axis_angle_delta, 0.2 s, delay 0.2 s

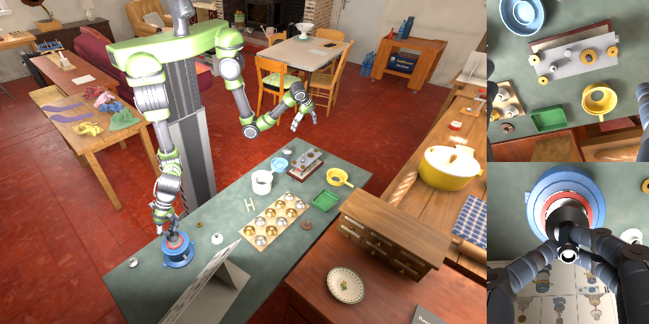R 361 -421 962, -1 2 -100, -24 97 3, 9, tips 0 -16 145, 12 11 147, -12 10 146. L 385 480 1067, 0 0 -100, 34 94 0, 126, tips 0 75 145, 12 -74 147, -12 -74 147. Base. Camera 1036 -610 1875, -55 51 -66, 70 72 -3

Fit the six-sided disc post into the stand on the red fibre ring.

right position: 0.1 0.0 -0.2; rotation: 0.38 -0.92 -0.02 0.1; gripper: 0.0; thumb: 0.0 0.6 -0.2; index: 0.0 -0.4 -0.1; middle: 0.0 -0.5 -0.2
left position: 0.0 0.0 0.0
base: 0.0 0.0 0.0
